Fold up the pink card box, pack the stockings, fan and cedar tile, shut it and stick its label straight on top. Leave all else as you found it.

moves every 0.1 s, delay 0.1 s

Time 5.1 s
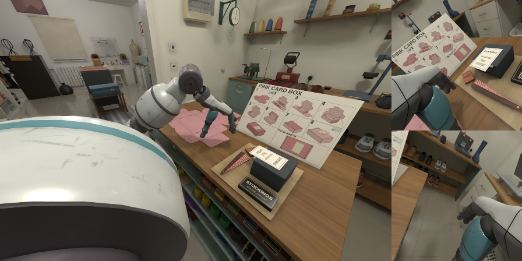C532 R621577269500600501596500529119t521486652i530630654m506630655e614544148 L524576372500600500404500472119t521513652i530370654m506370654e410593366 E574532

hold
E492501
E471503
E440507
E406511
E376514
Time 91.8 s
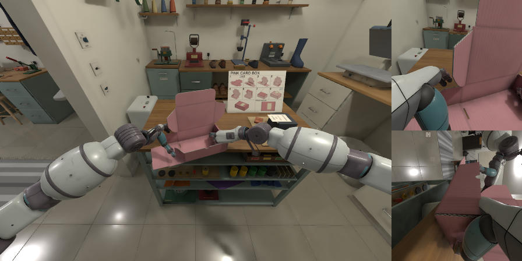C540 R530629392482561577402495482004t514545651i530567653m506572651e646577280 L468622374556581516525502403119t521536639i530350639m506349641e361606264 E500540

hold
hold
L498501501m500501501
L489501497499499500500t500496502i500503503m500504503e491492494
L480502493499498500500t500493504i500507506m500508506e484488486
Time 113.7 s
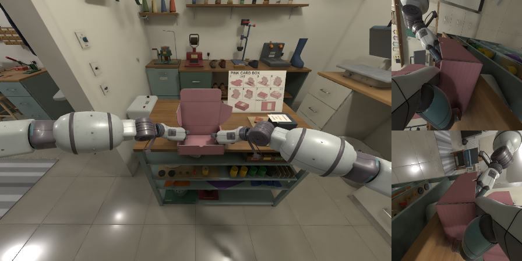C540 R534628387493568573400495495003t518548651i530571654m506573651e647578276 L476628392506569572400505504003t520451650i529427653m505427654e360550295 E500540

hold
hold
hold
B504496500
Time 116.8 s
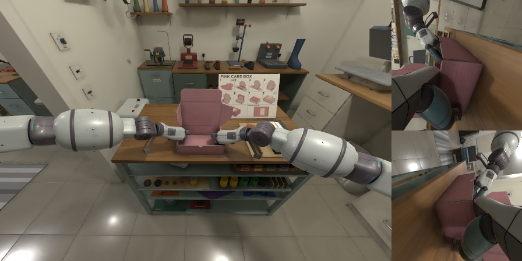C540 R534628386492568573400493495004t520547652i534571654m507573651e648578276 L476628393507569572400505505004t520451651i529427653m505427654e361547296 E500540

R500500500i501500500
Rt500500499i500500499m500501499 Lt500500499i500499500m500499500
Rt500500499i500501499m500502500 Lt500501500m500499500
Rt500495500i501505500m500505501 Lt500505500i500495499m500495499
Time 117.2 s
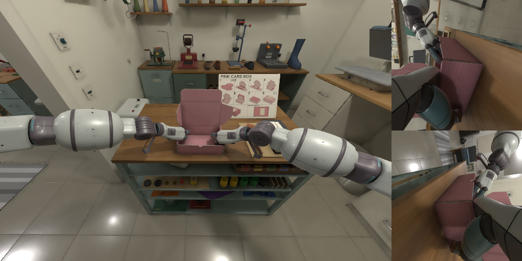C540 R534628386492568573400494495008t521545652i535572655m507574651e648578276 L476628393507569572400505505008t520453651i529425654m505425654e361547296 E500540

Rt500490501i499510500m500508502 Lt501511501i500492500m500494499
Rt501491501i498510500m500507502 Lt501510502i501491501m500496500
Rt501495501i496509500m499504502 Li501497501
R500494500499502499500i496501501 L500495496499499501500i501501501
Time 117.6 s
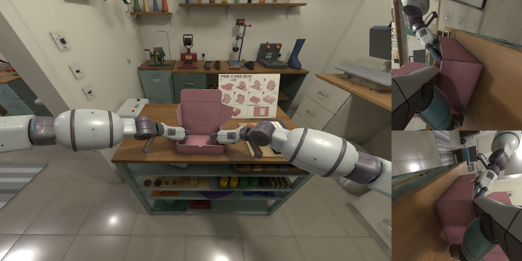C540 R534628386492568573400494495024t521537652i534581654m507581653e648578276 L476628393507569572400505505023t520462652i529417654m505419654e361547296 E500540

R500484499496505497500i498498501m500499501 L501488489498498503500t501501501
R499473492493506496500i499497500 L501477480495498504500i500502500m501500500
R499467483491505497500 L501470473493499503500
R500464475490503498500m500499500 L499465469490498501500
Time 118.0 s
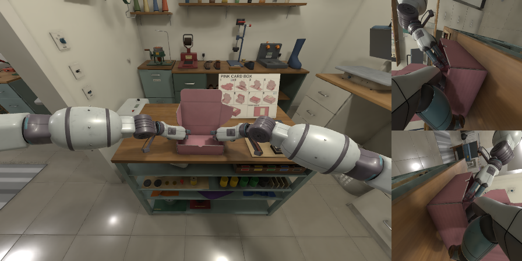C540 R534623385498572570400497500026t521535653i530582655m506582654e647576277 L476624388504571570400502503026t521465653i530418655m505419654e360543295 E500540

R500464472489501500500 L498465466488497499500
R509468476490500500500t500496500i500504500m500504500 L495469472487495496500t500504500i500496500m500496500
R527477485491499500500t500494500i500506500m500506500 L492479484487491492500t500506500i500495500m500494500
R543484493491498500500 L490488494487488489500e489495487
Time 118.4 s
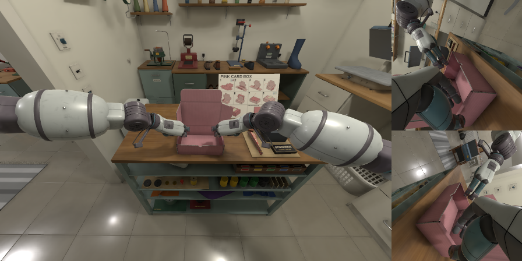C540 R535609375501580560400499503027t521534653i530582654m506582654e650569276 L475610376502580560400503499027t521466653i530418654m506418654e356530290 E500540

R551489496490498500500t500497500e518479477 L489492500488487487500
R553494497488498500500e515483479 L489492502490487487500
R553496499486498500500e511486484 L488494502490487487500
R549500501484497499500 L488495501490487488500
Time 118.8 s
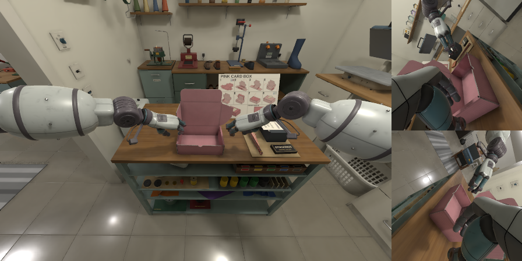C540 R554604371500587549400500500037t521529653i530587654m506587654e657561267 L471606374507588546404519480037t521471653i530414654m506413654e352530284 E500540

R544501505482497499500 L487494502490487488500
R538504507481497499500 L488495502490487488500
R532506508480497499500 L488495502490487487500
R529507508480497498500 L488495502491487487500
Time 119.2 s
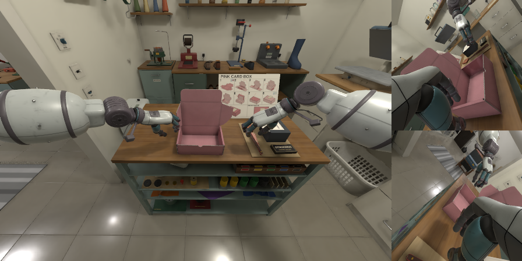C540 R572605372499596527400500496038t521529653i530587654m506587654e658560268 L467604374515592535414530459037t521471653i530414654m506413654e348533279 E500540

R527508509481497498500 L487495502491487487500
R521506507485498498500e486499523 L488495502491487488500
R510503504492499499500e492497514 L489495502490487488500
L490495502490487488500
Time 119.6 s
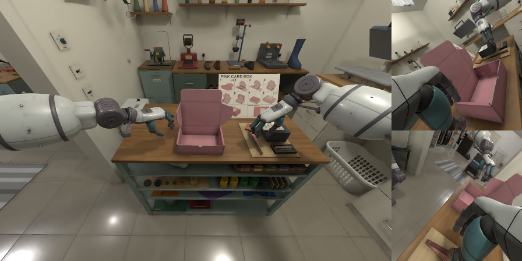C540 R583608374500600501400500492038t521529653i530587654m506587654e652560278 L462601374528593525432538438037t521471653i530414654m506413654e343537272 E500540

L489495503490487487500
R500500500 L490495505491487487500t500503500i500497500m500497500
L491496506491487488500t500506500i500494500m500495500
L493497508490487488500t500505500
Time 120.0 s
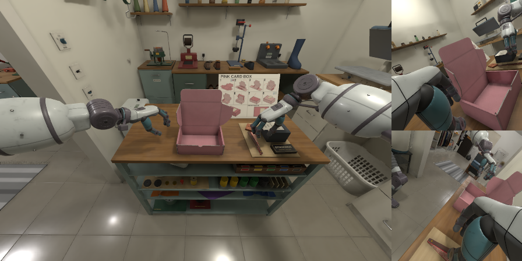C540 R584608374501600501400501492038t521529653i530587654m506587654e652560278 L458599376541589519452538421040t521472653i530412654m506411654e341541269 E500540

L494497510490486488500
L495498511490486488500
L497497512491487488500
L498497513491487488500
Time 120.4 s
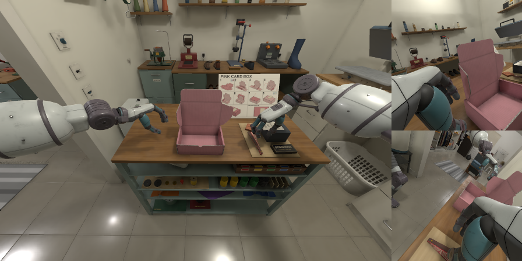C540 R584608374501600500400501492038t521529653i530587654m506587654e652560278 L456598379551585515471533410048t521476653i530408654m506408654e341544268 E500540

L499498515491487488500e503508505
L500498516491486488500
L500497516491486487500
L501498515490487487500
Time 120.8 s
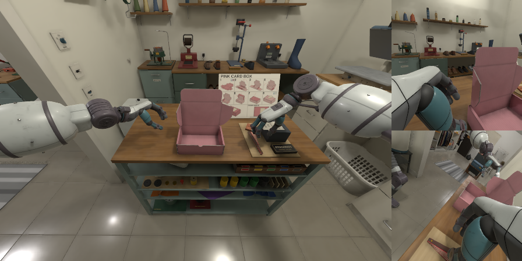C540 R584608374501600500400501492038t521529653i530587654m506587654e652560278 L456596384562577514494523403048t521476653i530408654m506408654e342547269 E500540

L500498516490487488500
L501498516491487488500
L500498516491486488500
L501499512493489491500
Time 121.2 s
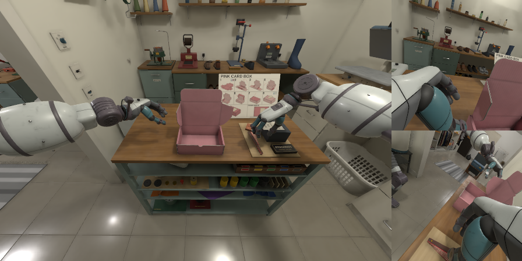C540 R584608374501600501400501492038t521529653i530587654m506587654e652560278 L457595391573567517515508401048t521476653i530408654m506408654e344552272 E500540

L501499506496494495500
hold
hold
hold
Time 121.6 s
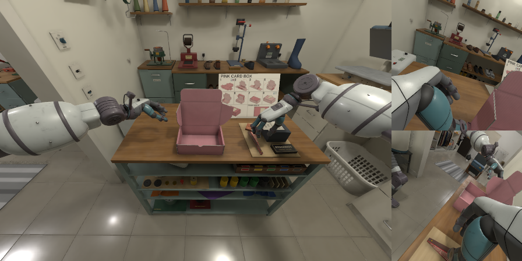C540 R584608374501600501400501492038t521529653i530587654m506587654e652560278 L457594394577561519525500403048t521476653i530408654m506408654e345554273 E500540

hold
hold
R500499499 L501500499
L501499498
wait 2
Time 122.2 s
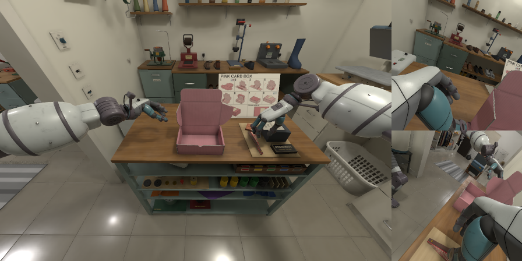C540 R584607373501600501400501492038t521529653i530587654m506587654e652560278 L458594394576561520525500403048t521476653i530408654m506408654e345555273 E500540

hold
R501515502
R502530503499500499500
R502538503
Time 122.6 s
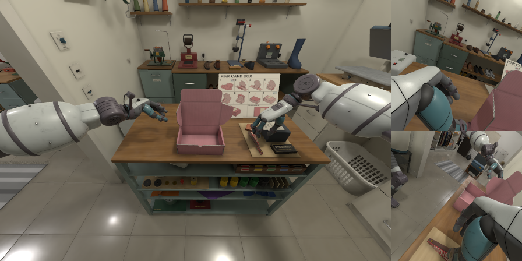C540 R584609374501600501400501492038t521529653i530587654m506587654e652560278 L458594394577561520525500403048t521476653i530408654m506408654e345555273 E500540

R501533503e497508501
R500528501
R500523499
R500518499
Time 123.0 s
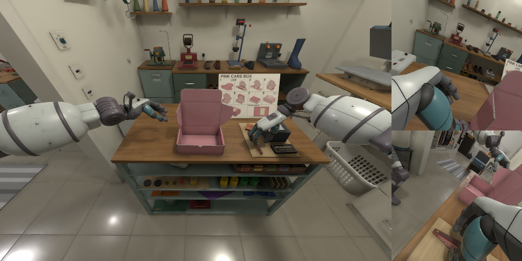C540 R584623375501600499400501492038t521529653i530587654m506587654e650565278 L458594394576561520525500403048t521476653i530408654m506408654e345555273 E500540

R501513500
R500507500
R500503500
hold
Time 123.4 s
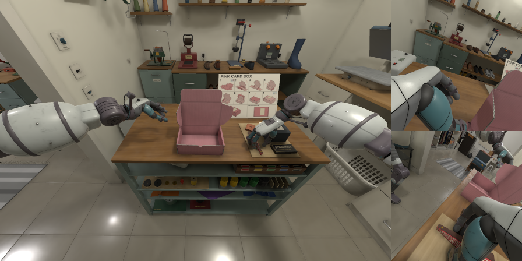C540 R584629375501600499400501492037t521529653i530587654m506587654e650567278 L458594394576561520525500403048t521476653i530408654m506408654e345555273 E500540

Rt500504500i500498500m500497500
Rt500505500i500496500m500495500
Rt500505500
Rt500504500i500496500m500495500
Rt500503500i500496500m500495500
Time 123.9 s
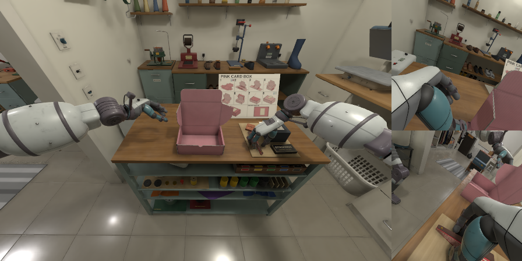C540 R584629375501600500400501492030t521534653i530585654m506583654e650567278 L458594394577561520525500403048t521476653i530408654m506408654e345555273 E500540

Rt500503500i500495500m500495500
Rt500499500i500495500m499500500
Ri500495500m500501500
Ri500495500
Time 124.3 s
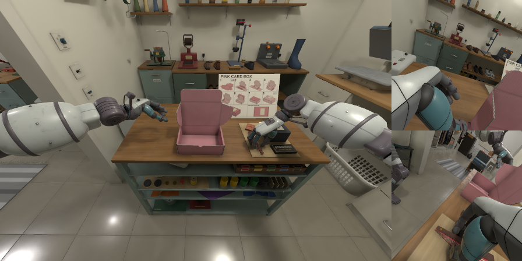C540 R584629375501600500400501492024t521535653i530580655m506579655e650567278 L458594394577561520525500403048t521476653i530408654m506408654e345555273 E500540

Ri500494500
Ri500494500
Rt500504499i500497499m500498499
Rt501509498i500496498m500497499
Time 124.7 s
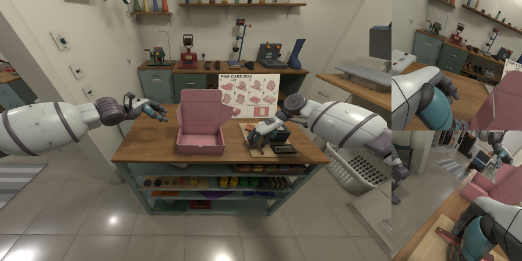C540 R584628375501600500400501492024t521533653i530576656m506580655e650567278 L458594394577561520525500403048t521476653i530408654m506408654e345555273 E500540

Rt501513497i500494497m500496498
Ri500493498
Ri499492498m500496499
hold
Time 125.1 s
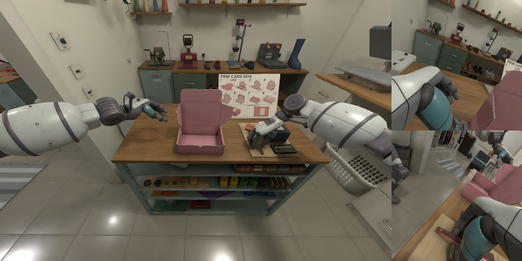C540 R584629375501600500400501492021t521536653i530576655m506579654e650567278 L458594394576561520525500403048t521476653i530408654m506408654e345555273 E500540

hold
hold
R500492501
R500481501
R500468501t501509498i500494498m500497499
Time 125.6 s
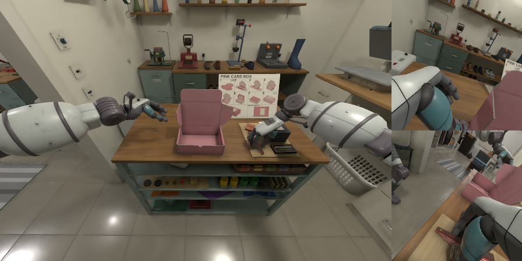C540 R584628375501600499400501492021t521536653i529576655m506578654e650567278 L458594394576561520525500403048t521476653i530408654m506408654e345555273 E500540

R500461499t501507498i500495498m500498499e503484501 L500500500
R500456500e503482502
R500458500
R500475500
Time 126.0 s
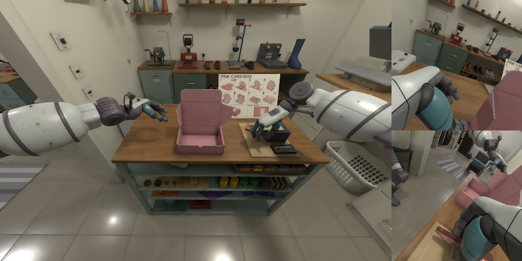C540 R584611375502600500400502492021t521536653i530576654m506579654e651560279 L458594394577561520525500403048t521476653i530408654m506408654e345555273 E500540

R500490501t501509498m500497499
Rt501508499
Rm500498499
R499500500500501500500
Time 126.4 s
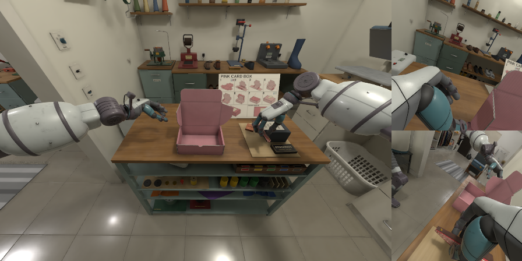C540 R584606375502600500400501492021t521536653i530576654m506579654e651559279 L458594394576561520525500403048t521476653i530408654m506408654e345555273 E500540

R495499499500508500500
R491498498500515500500
R489498498500519500500
R490498498501521500500t501509498i500494499m500497499
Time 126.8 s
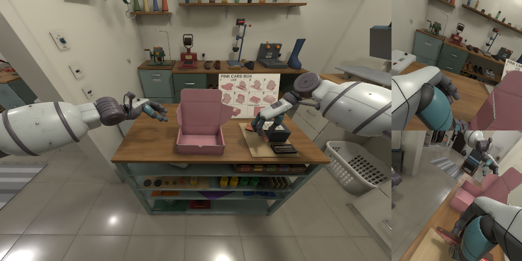C540 R582606374502600499400502502021t521536653i530576654m506579654e652559277 L458594394577561520525500403048t521476653i530408654m506408654e345555273 E500540

R489498498501521500500t501511497i500493498m500496499
R489498498501521500500e509493486
R489498499500521500500e508492488
R489497499501521500500
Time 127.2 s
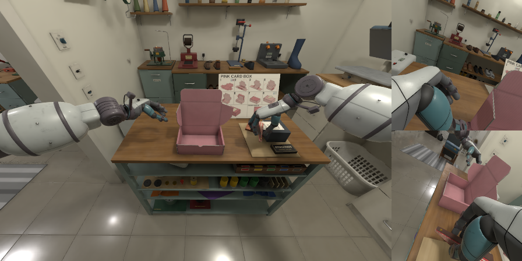C540 R577605374502600499406502534021t521536653i530576654m506579654e656557271 L458594394577561520525500403048t521476653i530408654m506408654e345555273 E500540

R488498498501521500500
R488497498501520500500
R487498498501520500500
R486498499501521500500
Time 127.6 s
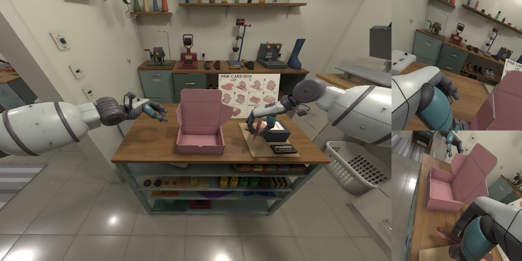C540 R573604373502600498418503557021t521536653i530576654m506579654e658556268 L458594394577561520525500403048t521476653i530408654m506408654e345555273 E500540

R483499499501521500500
R481498500501520500500
R477499500501520500500e495497510
R474499501500521500500e492499515
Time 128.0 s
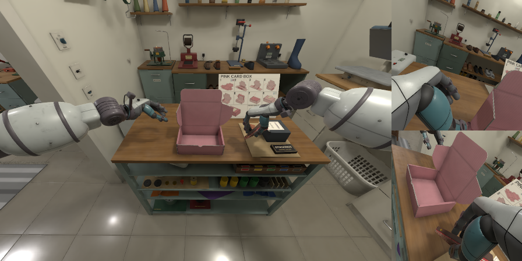C540 R566604373501600498438502578021t521536653i530576654m506579654e658556269 L458594394576561520525500403048t521476653i530408654m506408654e345555273 E500540

R466499501500521500500
R458500502501519500500 L500500500
R449502504501517499500
R444503506500514499500e466509545
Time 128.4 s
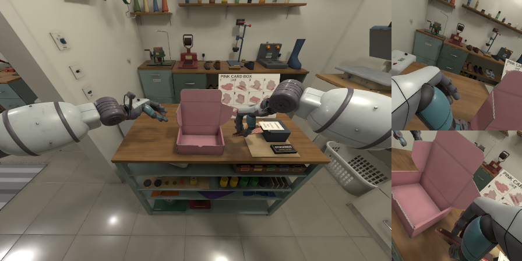C540 R553603373500600498463502593021t521536653i530576654m506579654e653557277 L458594394576561520525500403048t521476653i530408654m506408654e345555273 E500540

R441503506500513499500
R441503506500512499500
R440503505501511499500
R441503505501511499500e450508543
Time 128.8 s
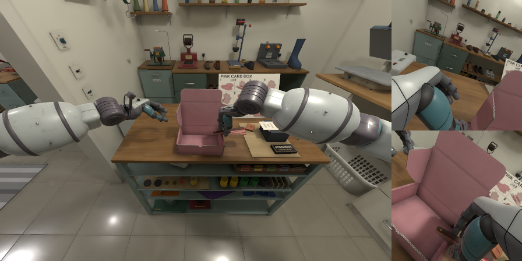C540 R530604375500600498482502598021t521536653i530576654m506579654e637561295 L458594394576561520525500403048t521476653i530408654m506408654e345555273 E500540

R441503505501512500500e447505541
R443505506500511500500e446506537
R452516504500509499500e453513527
R465527503500507499500e464516517
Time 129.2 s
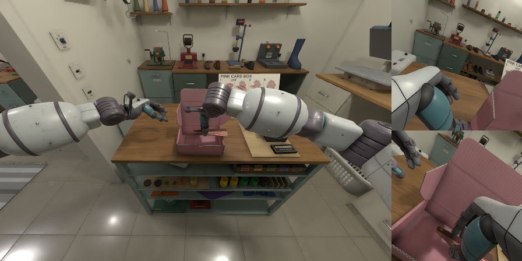C540 R504606378499600498499502600021t521536653i530576654m506579654e611565314 L458594394576561520525500403048t521476653i530408654m506408654e345554273 E500540

R482538501e481519505
R494542500e493520498
R501539500501500500500e500519494
R501533499e501516494
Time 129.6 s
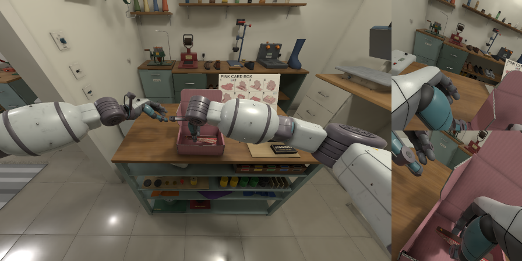C540 R497620378500600498504502600021t521536653i530576654m506579654e606571316 L458594394576561520525500403048t521476653i530408654m506408654e345555273 E500540

R500522500t501509498i500494498
R500516500t501506499i500496499m500497499
R500508500t500502500i500499500m500499500
Rt500500499i500501500m500501500
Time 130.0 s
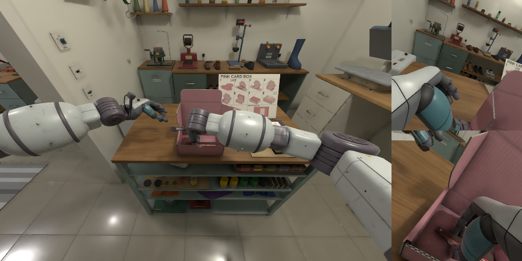C540 R497630379500600498504502600021t521536653i530576654m506578654e606577314 L458594394576561520525500403048t521476653i530408654m506408654e345555273 E500540

Rt500500499
Ri500502500m500501500
Rt500499500m500502500
Rt500498500i500505501m500504500
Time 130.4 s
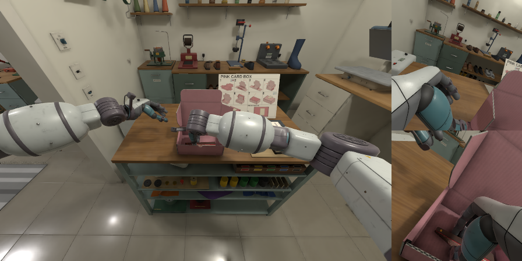C540 R497630379500600499504501600024t521533653i530576654m506580654e606577314 L458594394576561520525500403048t521476653i530408654m506408654e345555273 E500540

Rt500497500i500507501m500505500
Ri500507501m500503500
Rt500499500i500508501
Rt500501500i500508501
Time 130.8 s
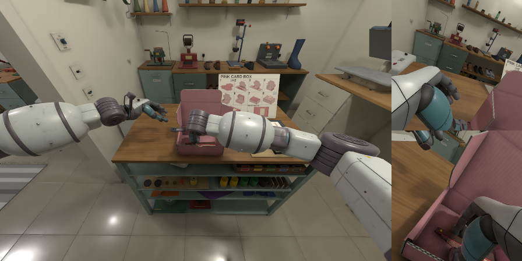C540 R497630378500600499504501600030t521531653i530578653m506583654e606577314 L458594394576561520525500403048t521476653i530408654m506408654e345555274 E500540

Ri500508501
Ri500508502m500501501
hold
hold
R501482501i500506502m500502500
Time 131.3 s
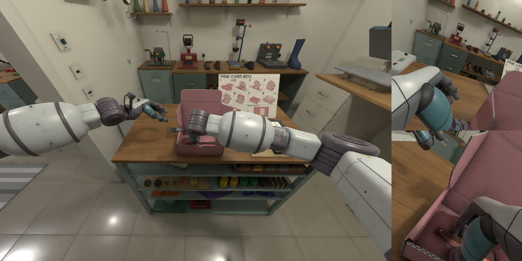C540 R497630378500600499504501600030t521532653i530582654m506584654e606577314 L458594394576561520525500403048t521476653i530408654m506408654e345555274 E500540

R501460501t500498500i500509502m500504500e503479506
R503444501t501495501i500508500m500506500e505471507
R509446498500498500500t501491501i500506499m500508500e510472503
R526462494500495499500t500489500i500507499m500509500e528480490
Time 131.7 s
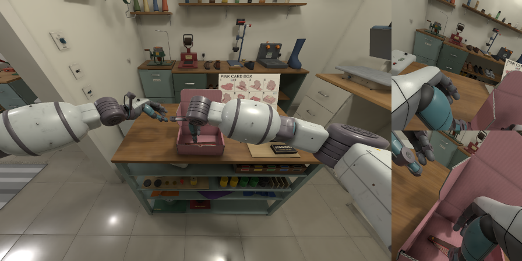C540 R498614378500600499504501600041t521529653i530592655m506589655e607570315 L458594394577561520525500403048t521476653i530408654m506408654e345555273 E500540

R544479491500492499500t500489500i500508500m500510500e543486477
R554492490500490499500t500489500i500509500m500510500e553491467
R556496489500489500500t500489500i500510500m500511500e553492462
R555498488500489500500t500489500i500510500m500511500e552492458
